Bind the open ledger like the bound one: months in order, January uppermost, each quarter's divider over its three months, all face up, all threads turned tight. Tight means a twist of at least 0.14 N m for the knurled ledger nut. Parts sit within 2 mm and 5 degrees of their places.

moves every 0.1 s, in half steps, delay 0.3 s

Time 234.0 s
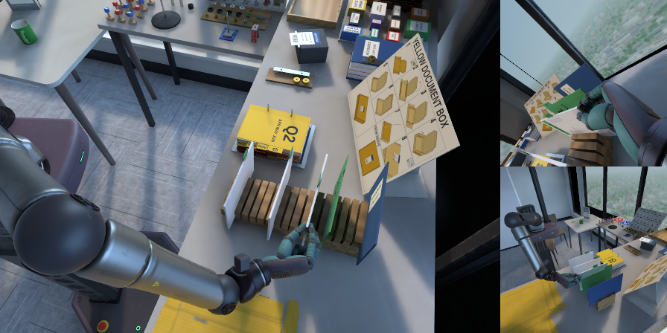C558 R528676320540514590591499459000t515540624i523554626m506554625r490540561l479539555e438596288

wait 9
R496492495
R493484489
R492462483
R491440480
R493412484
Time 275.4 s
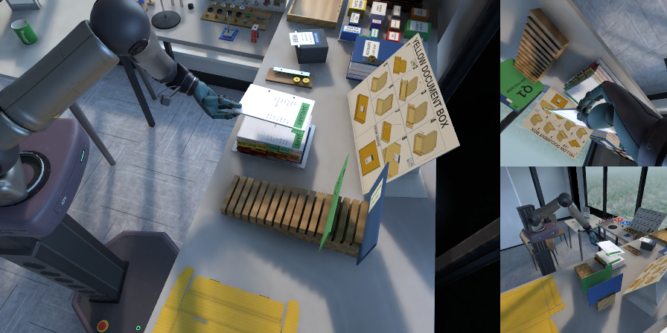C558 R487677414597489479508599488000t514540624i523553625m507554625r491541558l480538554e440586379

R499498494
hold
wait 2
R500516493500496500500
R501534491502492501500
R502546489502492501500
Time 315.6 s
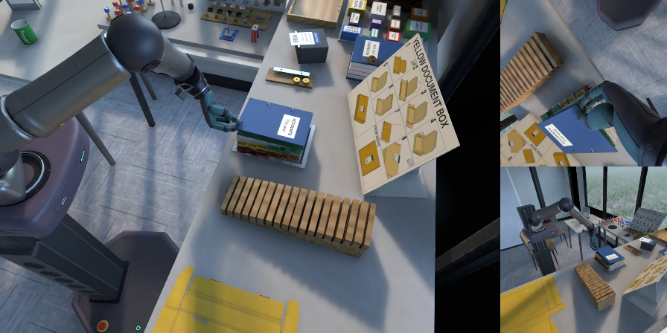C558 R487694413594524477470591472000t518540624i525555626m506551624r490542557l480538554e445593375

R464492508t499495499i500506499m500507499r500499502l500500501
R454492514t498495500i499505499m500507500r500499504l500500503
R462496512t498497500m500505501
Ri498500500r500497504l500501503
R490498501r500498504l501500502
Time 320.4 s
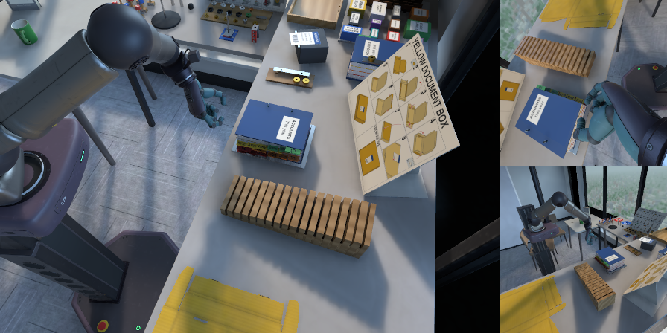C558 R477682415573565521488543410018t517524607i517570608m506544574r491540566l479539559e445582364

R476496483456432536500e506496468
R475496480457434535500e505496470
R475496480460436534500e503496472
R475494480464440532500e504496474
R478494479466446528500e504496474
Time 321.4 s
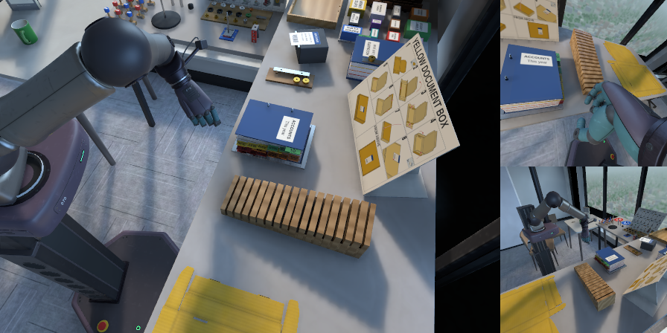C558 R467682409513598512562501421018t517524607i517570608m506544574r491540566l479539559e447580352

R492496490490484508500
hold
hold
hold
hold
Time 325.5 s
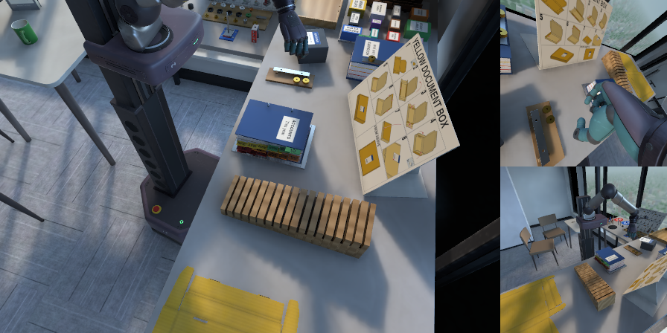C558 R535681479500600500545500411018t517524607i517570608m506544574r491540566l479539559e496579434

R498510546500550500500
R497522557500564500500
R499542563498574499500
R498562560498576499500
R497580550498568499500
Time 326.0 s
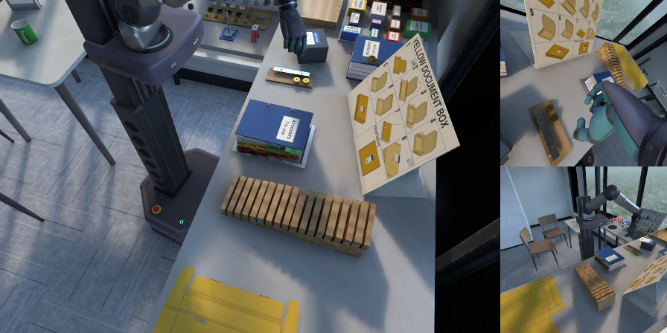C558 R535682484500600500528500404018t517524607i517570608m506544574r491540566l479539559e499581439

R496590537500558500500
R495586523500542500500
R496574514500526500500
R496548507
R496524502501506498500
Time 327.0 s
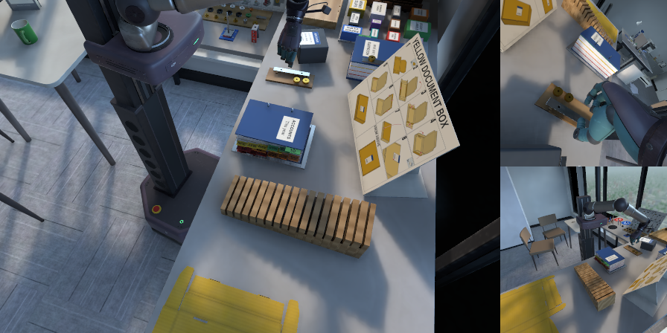C558 R535704496500600500473500404018t517524607i517570608m506544574r491540566l479539559e509605457

R499546497
R497550498
R497546498
R497538498
R498528499
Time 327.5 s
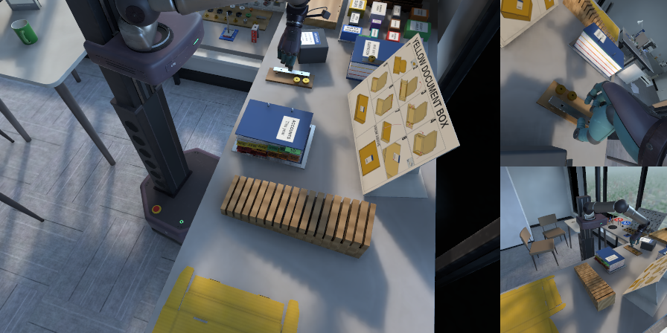C558 R536709496500600500473500404018t517524607i517570608m506544574r491540566l479539559e510608457

R496520500
hold
R498504499
R498500499
hold
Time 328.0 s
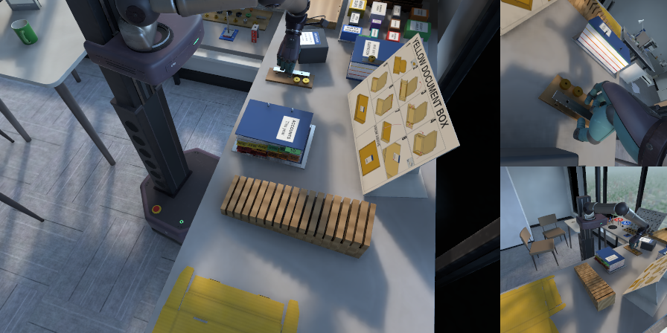C558 R535716496500600500473500404018t517524607i517570608m506544574r491540566l479539559e510613459

hold
Rt501505500i501495500
hold
Ri500495500
Rt500502500i500495500
Ri500495500
Rt500502500i501495500
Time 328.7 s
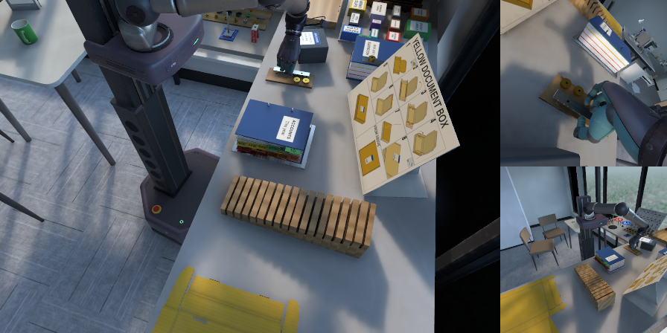C558 R535717496500600500473500404014t517526607i518568608m506544574r491540566l479539559e510613459

Rt500503500i501494500
Rt500500499i500499499
Rt500503498i500496497m500500499r500500499
Rm500500497r500500497l500501498
Rt501505498i501495498l500500498
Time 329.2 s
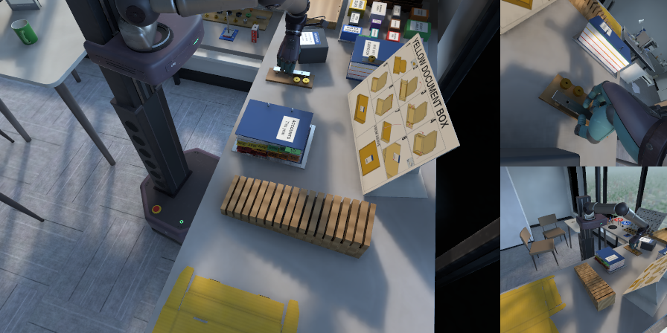C558 R535717496500600500473500404007t518530607i518561609m506544574r491540566l479539559e510613459

Rt500504498i501494497m500500497r500500497l500500497
Rt500505498i501493497m500500497r499500497l500500498
Rt500505497i501492496m500500497l500501498
Rt500506497m500500497r500501497l500501498
Ri502491496m500500497
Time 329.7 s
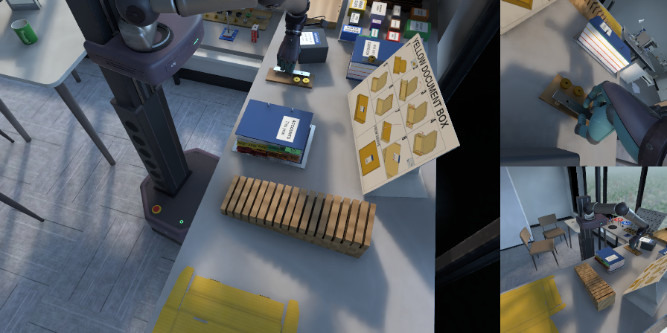C558 R535717496500600500473500404007t518531607i518561608m506544571r491540563l479539557e510613459

Rt500507496i502490495r500501498l500501498
R498496499t500508496m500501498r500501498
R498488499
R497472498t500509495i502489494m500501498r500501498l500501498
R493452496
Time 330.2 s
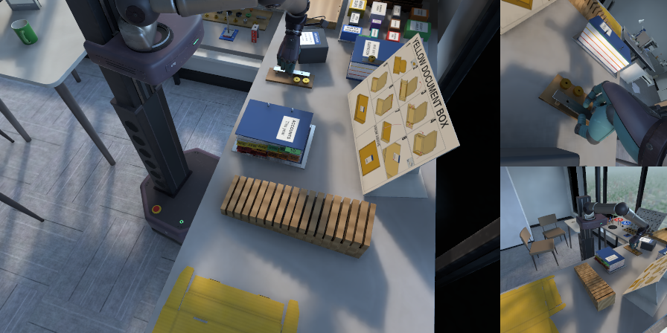C558 R535717496500600500473500404007t518531607i518561608m507544566r490541559l478540554e510613459

R489432488
R483416478
R479406461m500500499r499501499e486434447
R475406442500502500500
R473412422
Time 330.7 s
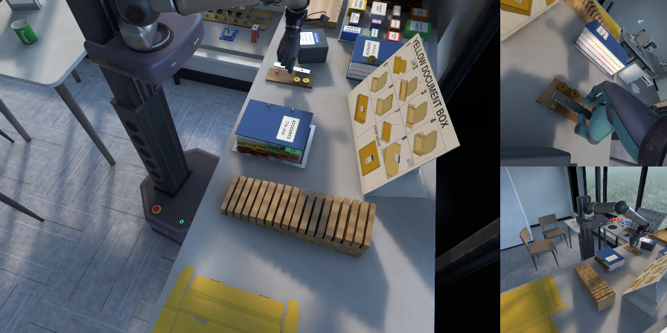C558 R535711495500600500473500404007t518531607i518561608m507545564r490542557l478542551e510609457

R472424408
R473436396500502500500
R473450387
R475462381499504502500
R474472378
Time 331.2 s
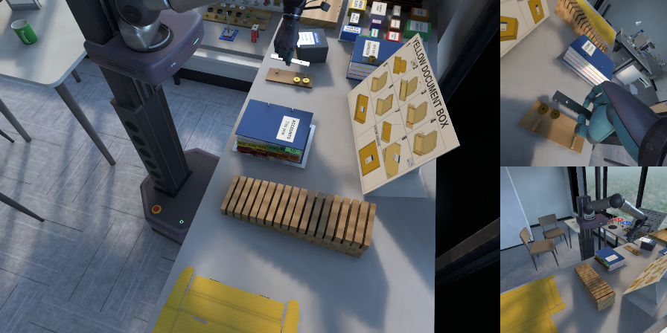C558 R531693484501600500472500404007t518531607i518561608m507545563r489543556l478542551e505594443

R475484377
R474494375500502500500
R475506377e448480421
R473516380500502500500e452490426
R475524393
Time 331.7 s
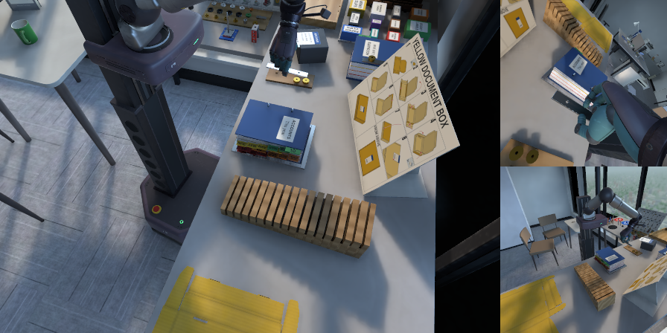C558 R527686463500600500471500404007t518531607i518561608m507545563r489543556l478542551e496583426

R478530411
R482526437
R489516465
hold
hold
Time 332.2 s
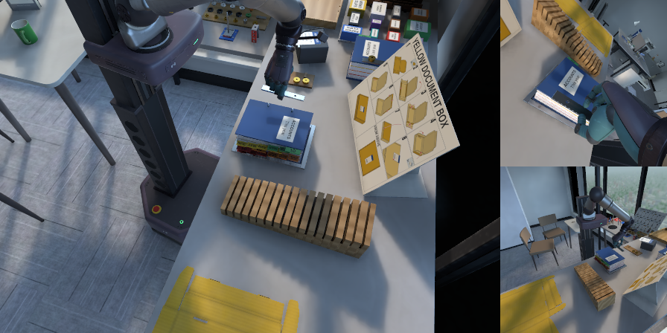C558 R522689437500600500470500405007t518531607i518561608m507545563r489543556l478542551e486581412

hold
hold
R497504498498500496500
R497512498496500495500
R494516499494500494500
R496518500494500494500
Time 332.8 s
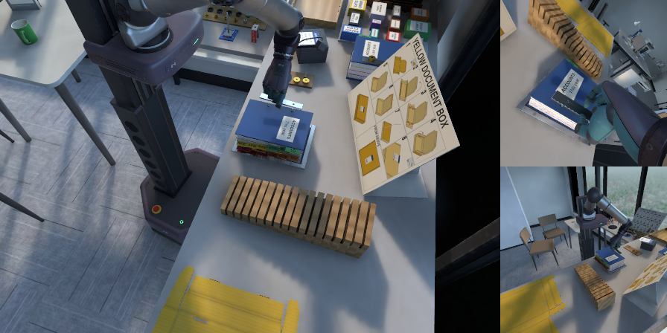C558 R520691433500600500470500405007t518531607i518561608m507545563r489543556l478542551e485581410

R496514500
R496508500498500496500
R496506500
R497504498
R498506499
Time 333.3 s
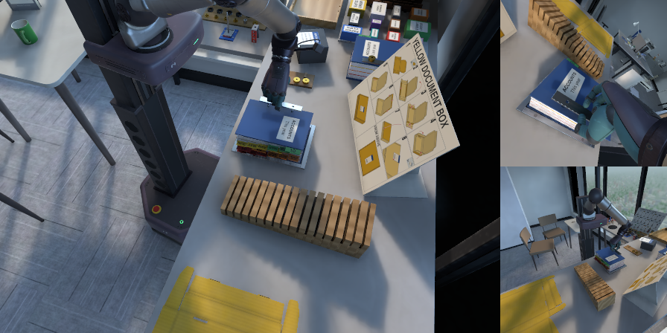C558 R520695433503600497470498405007t518531607i518561608m507545563r489543556l478542551e487583411

R498508499
R497508501
R496508500
hold
hold
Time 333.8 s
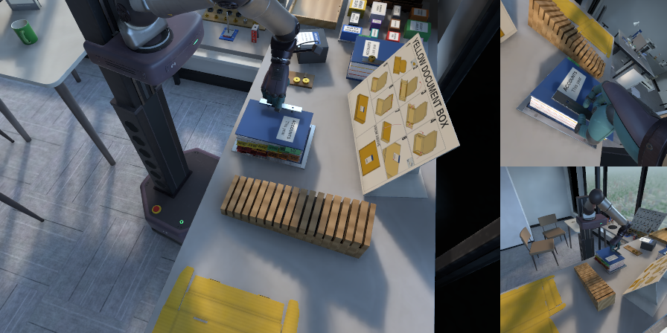C558 R520696433504600496470498405007t518531607i518561608m507545563r489543556l478542551e488584411

R498500499
hold
hold
hold
R497502501t500507496i502491496
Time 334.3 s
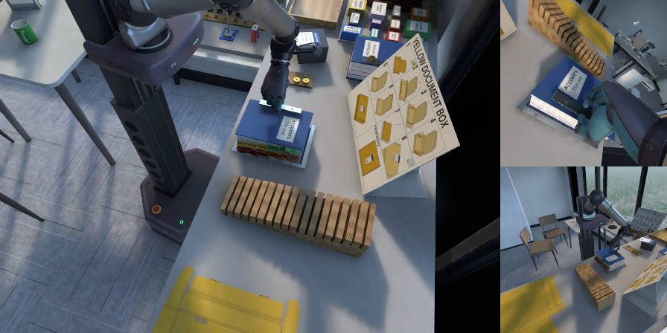C558 R520697433504600496470498405007t518531607i518561608m507545563r489543556l478542551e488584411

R496506500t500503499i501497499
R496508500t500499500i500501500
R498508499t500497500i499503499
R498508499i499503500
Rt500499500i499503500m500500502r500499501l500499501
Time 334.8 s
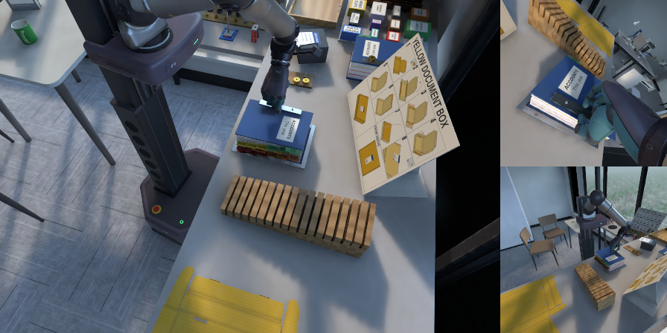C558 R520698433504600496470498405007t518531607i519561609m507545563r489543556l478542551e489585411

R497504501t500501500i500501500m500499505r500500503l500500503
Rm500498507r500498506l500499504
Rm500499507r500499503l501497504
Rr500500502l501498503
Rr500500502l501499503
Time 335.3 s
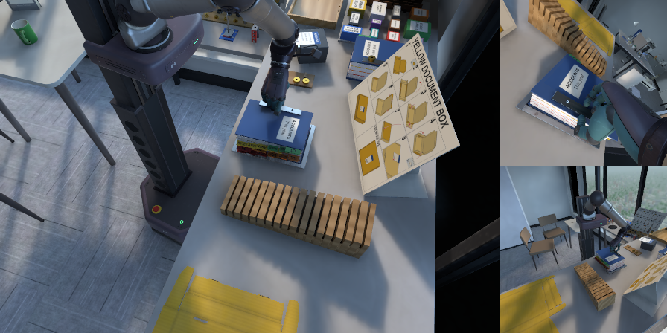C558 R520700433504600496470498405011t518529607i518564608m507544567r490543559l478541553e489586411

hold
Rr500500502
R499498502r500499501
R498498503
R500498504r500499501
Rm500500501
R498500499
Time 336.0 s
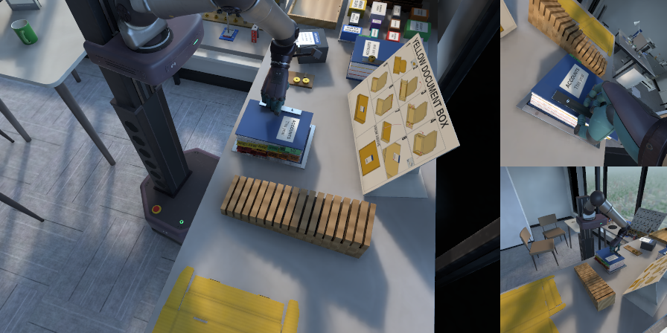C558 R520700433504600496470498405010t518529607i518564608m507544572r490541564l478539558e489586411

R495500492m500500501r500500501l500500501
R495500490
R493498489m500500501
hold
Rl501500500
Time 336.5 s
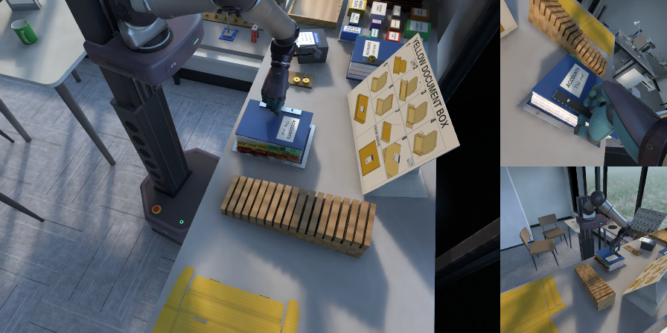C558 R520700433504600496470498405010t518529607i518565608m507543573r490540565l478539559e490586412

R498498499t499502499
R498500503
hold
R498500503t500502499
hold
Rt500501499
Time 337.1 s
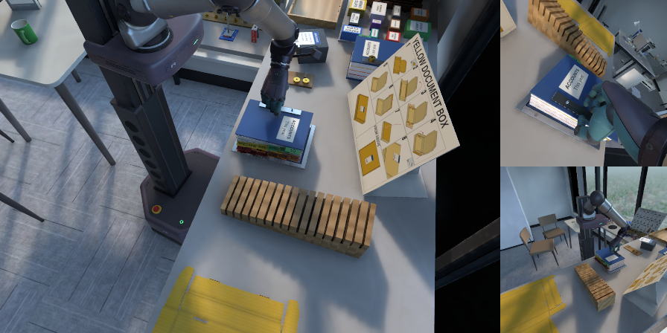C558 R520700432504600496470498405010t517529607i518565608m507543574r490540565l479539559e489586411

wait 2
R498494499t500493501i499506499
R498486499t499492502i499506500
R498470499t500494500r500500501
R496454500t500499500
R496444500
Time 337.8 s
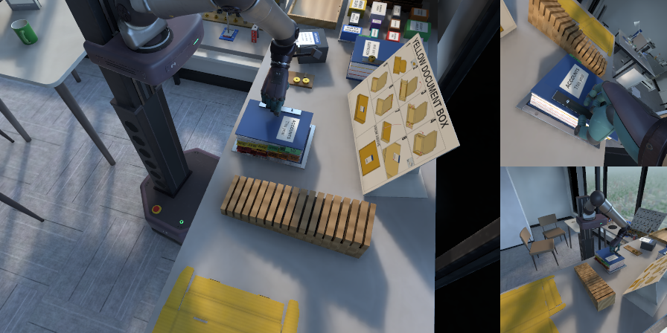C558 R520699433504600496470498405014t517527606i517568607m507543574r490540565l479539559e489586411

R496442500e473464495
R498456499
hold
hold
hold
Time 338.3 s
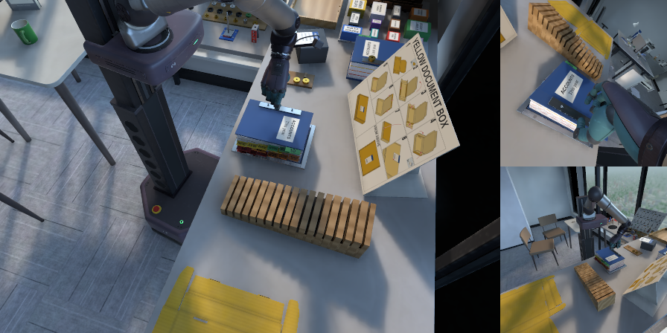C558 R520690433504600496470498405018t517524607i517570608m507543574r490540566l479539559e486580411

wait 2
Rt500498504i500504506m499500505
Rt501489513i500514515m499505523
Rt500476516i501527515m498528543
Rt499469511i506525509m498552542
Ri506518501m499550525
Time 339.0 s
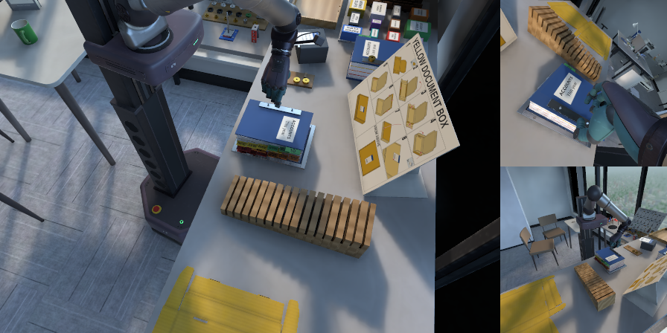C558 R520688433504600496470498405021t517522610i517574613m506543578r490540566l479539559e484578411

Rt498489499i505507499m503533505
Rt499496499i502503499m503516500
Rm502508500
R497498501t499505501i500496501m501495500
R503486514502502504500t500513501i500484501m500488500
